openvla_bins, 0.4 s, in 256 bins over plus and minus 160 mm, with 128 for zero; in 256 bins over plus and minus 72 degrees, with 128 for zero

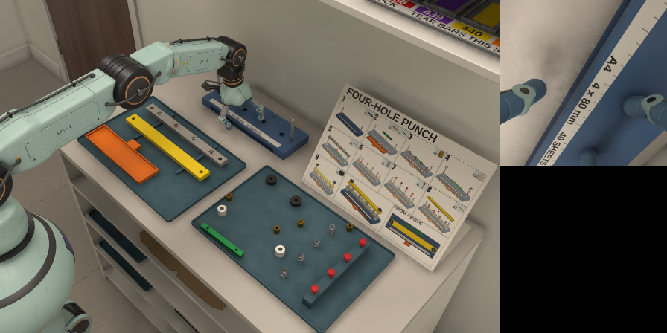R -31 -149 1638, 10 63 77, 71 -59 38, 83, tips 0 -46 147, 28 34 144, -48 34 147. Base. Camera 1125, 0 -69 -73

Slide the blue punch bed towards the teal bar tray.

122 128 128 127 127 129 125 128 128 128 134 124 128 133 123 127 128 128 128
